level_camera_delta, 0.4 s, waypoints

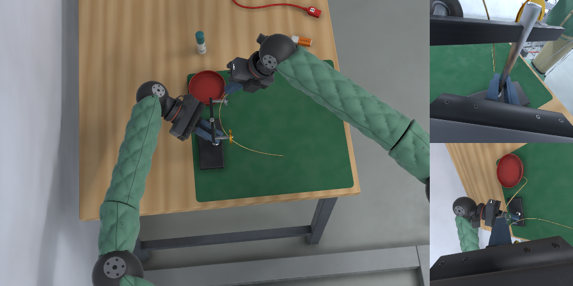R -53 1484 724, -57 82 -4, 82 57 5, 0. L -96 1624 646, 80 45 -39, -44 0 -90, 12. Camera 1688, -6 93 36, 100 6 0

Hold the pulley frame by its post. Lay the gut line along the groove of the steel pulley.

R490508504500500500501 L500500500500500500488
